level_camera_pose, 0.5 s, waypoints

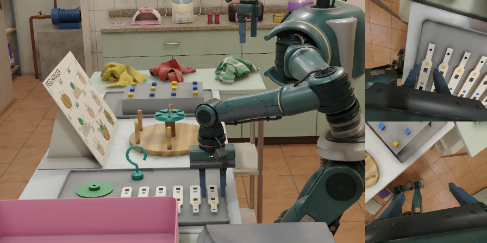R 225 422 2186, 0 100 0, 43 0 91, 110. L 58 660 1390, 1 100 0, -100 1 1, 36. Base. Camera 697, -1 32 95, 100 3 0
R556606796500600500543500591110 L514665597501600500400501501036 B500500500

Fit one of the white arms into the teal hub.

L514670598501600499400501501000
